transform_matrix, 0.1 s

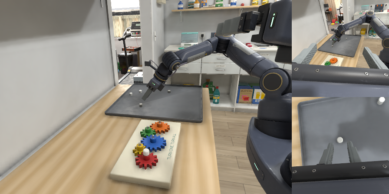R 619 -266 64, 58 -6 -81, -11 -99 0, 32. L 290 241 391, 38 -92 -13, -92 -35 -20, 110. Camera 389 637 424, 23 -90 -36, -97 -23 -4
right matrix: 0.809 -0.110 0.577 0.619 -0.091 -0.994 -0.062 -0.266 0.581 -0.003 -0.814 0.064; gripper: 0.032
left matrix: -0.135 -0.916 0.378 0.290 -0.199 -0.348 -0.916 0.241 0.971 -0.199 -0.135 0.391; gripper: 0.110

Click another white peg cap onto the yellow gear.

right matrix: 0.806 -0.112 0.581 0.621 -0.090 -0.994 -0.066 -0.266 0.584 0.001 -0.811 0.059
left matrix: -0.136 -0.916 0.377 0.289 -0.199 -0.348 -0.916 0.242 0.971 -0.200 -0.134 0.392
